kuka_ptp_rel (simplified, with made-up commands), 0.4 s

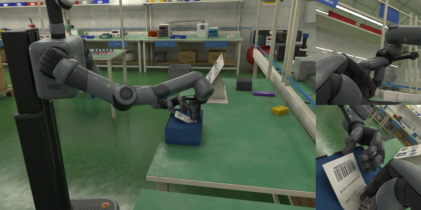R joints 56 15 -27 54 76 -81 -66, 657 -19 878, 0 9 -100, -5 99 9, 0, tips 16 45 122, 24 51 125, 6 50 124, -13 52 121. L joints 12 25 -18 89 131 -33 -56, 592 26 901, 20 -93 -31, -74 7 -67, 20, tips 16 -26 123, 25 -63 125, 6 -63 124, -14 -64 121. Torso joints 660. Base. Camera 433 -1248 1413, 4 94 -35, 100 -5 -2

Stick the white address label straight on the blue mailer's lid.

R: PTP_REL {A1 -0.28, A2 0.14, A3 0.03, A4 0.45, A5 -0.03, A6 -0.05, A7 0.11}
L: PTP_REL {A1 -3.98, A2 2.12, A3 1.48, A4 3.91, A5 0.56, A6 -0.94, A7 0.31}
L: GRIP(18.0)
L: SET_thumb({thumb_x 0.1, thumb_y -1.4, thumb_z 1.1})
